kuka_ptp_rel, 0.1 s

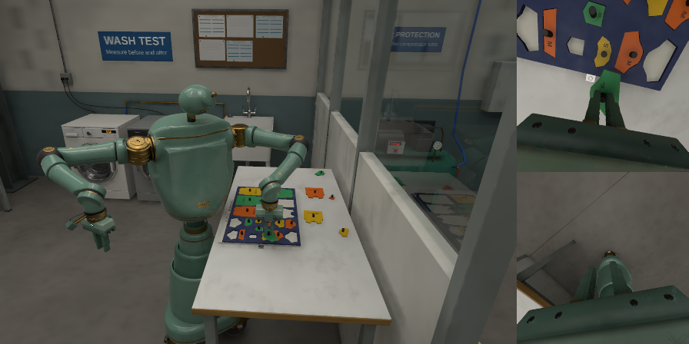R joints 74 99 -82 126 112 -92 -69, 300 -446 124, 0 0 -100, -83 -56 0, 26. L joints 98 37 -112 104 110 -82 58, 452 172 75, 0 -1 -100, 54 84 0, 11. Torso joints 365. Base. Camera 1409 -444 827, -80 47 -39, 50 86 1

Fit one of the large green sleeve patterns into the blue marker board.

R: PTP_REL {A1 0.00, A2 -0.04, A3 0.02, A4 0.00, A5 0.01, A6 -0.05, A7 0.06}
L: PTP_REL {A1 -0.51, A2 3.98, A3 0.33, A4 0.44, A5 -0.45, A6 -0.26, A7 -6.59}
L: GRIP(0.0)
